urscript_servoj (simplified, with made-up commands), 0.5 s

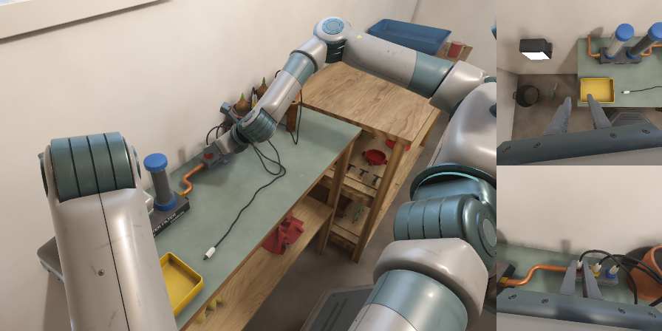R joints 101 2 -115 98 -133 76 -70, 712 79 76, 75 -2 -66, 0 -100 2, 13. L joints 136 90 -106 116 -87 102 -147, 451 566 250, 31 4 -95, 14 -99 0, 39. Torso joints 654. Base. Camera 123 639 691, 47 -60 -65, -79 -61 0
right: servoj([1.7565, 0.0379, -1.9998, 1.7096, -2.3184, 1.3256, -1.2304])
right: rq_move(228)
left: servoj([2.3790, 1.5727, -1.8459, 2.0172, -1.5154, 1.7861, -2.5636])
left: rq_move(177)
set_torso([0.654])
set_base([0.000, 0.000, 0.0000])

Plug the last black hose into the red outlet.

right: servoj([1.7322, 0.0360, -2.0076, 1.6810, -2.3016, 1.2959, -1.2522])
right: rq_move(254)
left: servoj([2.3752, 1.5640, -1.8497, 2.0059, -1.5155, 1.7811, -2.5668])
set_torso([0.652])
set_base([0.000, 0.000, 0.0004])
